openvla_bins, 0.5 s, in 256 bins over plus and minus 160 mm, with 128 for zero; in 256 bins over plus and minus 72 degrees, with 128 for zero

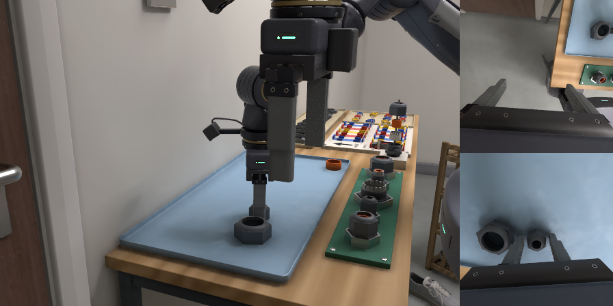R 54 102 782, 0 96 28, 6 -28 96, 47. L 69 -4 415, 1 96 28, 41 -26 87, 110. Base. Camera 1164, -1 -96 -28

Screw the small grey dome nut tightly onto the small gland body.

128 129 128 128 128 128 52 128 128 128 128 128 128 255 128 128 128
